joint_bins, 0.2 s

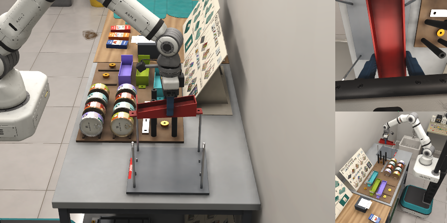R joints 13 35 92 0 54 -19, 624 -126 224, 0 0 -100, -11 99 0, 53. Torso joints 610. Base. Camera 616 -1439 1044, 0 84 -54, 100 0 1

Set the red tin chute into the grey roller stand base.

131 141 126 128 117 141 112 128 128 128 128
